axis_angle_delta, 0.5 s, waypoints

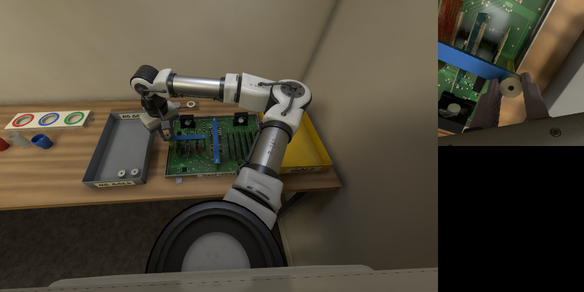R 648 173 920, -1 0 -100, -64 76 1, 26. Base. Head -2 54. Camera 242 -3 1410, 58 -2 -81, -4 -100 0

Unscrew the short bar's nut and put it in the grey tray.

position: 0.2 0.0 -0.1; rotation: 0.00 -0.02 1.00 24.3; gripper: 4.1
base: 0.0 0.0 0.0
